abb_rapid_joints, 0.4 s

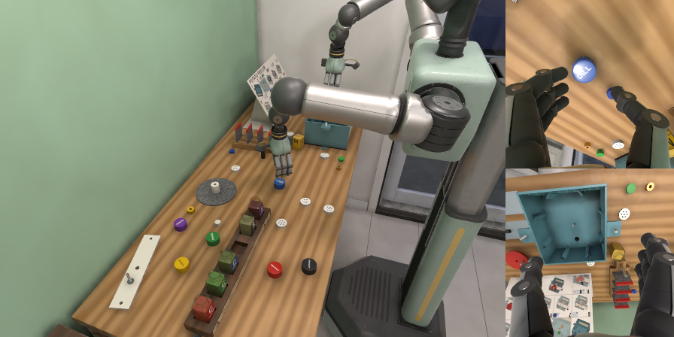R joints -19 128 23 131 -64 26 61, 400 -333 270, 1 -1 -100, 0 100 -1, 126, tips 0 -75 145, 23 74 147, 0 74 147, -23 74 147. L joints 100 10 -117 90 -65 10 -63, 524 35 85, -1 0 -100, 60 -80 -1, 57, tips 0 38 145, 23 -37 146, 0 -37 147, -23 -37 147. Torso joints 789. Base. Camera 212 1012 859, 32 -73 -60, -93 -36 -5
T_ROB_R: MoveAbsJ [-18.7,128.3,23.2,130.9,-64.4,25.7,61.1], vmax, fine, tool0;
T_ROB_R: g_MoveTo 126.1;
T_ROB_R: Set_thumb [0.0,-75.3,145.1];
T_ROB_R: Set_index [23.0,73.7,146.7];
T_ROB_R: Set_middle [0.0,73.7,146.7];
T_ROB_R: Set_ring [-23.0,73.6,146.7];
T_ROB_L: MoveAbsJ [99.6,10.3,-116.6,90.2,-65.4,9.5,-63.3], vmax, fine, tool0;
T_ROB_L: g_MoveTo 57.5;
T_ROB_L: Set_thumb [0.0,38.3,145.0];
T_ROB_L: Set_index [23.0,-36.9,146.2];
T_ROB_L: Set_middle [0.0,-36.9,146.7];
T_ROB_L: Set_ring [-23.0,-36.8,146.7];
Set_torso [788.6];
Set_base [0.0,0.0,0.0];

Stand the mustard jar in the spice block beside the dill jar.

T_ROB_R: MoveAbsJ [-19.0,128.9,23.8,131.0,-64.1,25.9,62.0], vmax, fine, tool0;
T_ROB_L: MoveAbsJ [99.7,10.9,-116.7,90.5,-65.3,9.4,-63.5], vmax, fine, tool0;
T_ROB_L: g_MoveTo 58.2;
T_ROB_L: Set_thumb [0.0,38.6,145.1];
T_ROB_L: Set_index [23.0,-37.6,146.2];
T_ROB_L: Set_middle [0.0,-37.7,146.8];
T_ROB_L: Set_ring [-23.0,-37.2,146.8];
Set_base [1.0,-91.4,0.1];
